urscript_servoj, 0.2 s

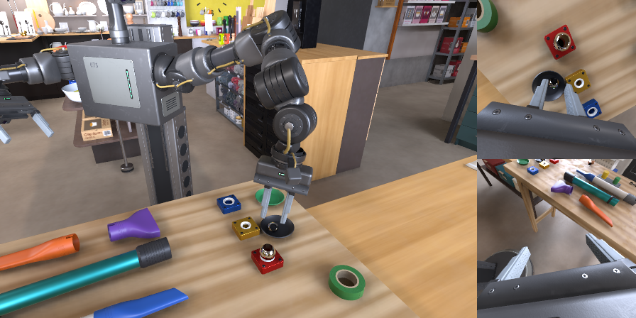R joints 86 29 -63 121 -65 0 -98, 470 4 157, 13 74 -66, 96 7 26, 110. L joints -30 116 6 76 -58 34 -80, 445 680 58, 16 -11 -98, 7 -99 12, 33. Torso joints 623. Camera 933 780 458, -83 -31 -47, -35 94 0
servoj([1.4970, 0.5102, -1.0971, 2.1104, -1.1399, -0.0029, -1.7034]) # right
rq_move(0) # right
servoj([-0.5237, 2.0238, 0.0996, 1.3280, -1.0114, 0.5900, -1.3995]) # left
rq_move(179) # left
set_torso([0.623])

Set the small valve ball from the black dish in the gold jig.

servoj([1.4970, 0.5094, -1.0974, 2.1090, -1.1400, -0.0027, -1.7041]) # right
servoj([-0.5386, 2.0192, 0.1040, 1.3271, -0.9999, 0.5848, -1.3960]) # left
